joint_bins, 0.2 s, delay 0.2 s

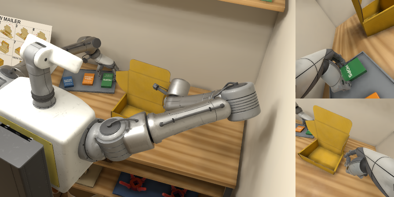R joints 100 72 -122 133 45 -36 104, 540 -183 997, -23 23 -95, 97 10 -21, 0, tips 27 85 102, 31 119 131, 5 44 70, -11 41 63. L joints 55 37 -46 51 92 -59 -54, 777 283 826, 0 0 -100, -48 88 0, 51, tips 13 -19 134, 25 -86 135, 6 -87 135, -11 -87 131. Torso joints 767. Base. Camera -522 -645 2111, 66 34 -67, 50 -86 6

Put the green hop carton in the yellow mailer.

128 128 128 128 128 128 128 0 128 128 128 128 128 128 128 128 128 128 128 128 128 133 128 139 127 126 136 89 128 128 128 128 128 128 128 128 128 128 128 128 128 128 128 128
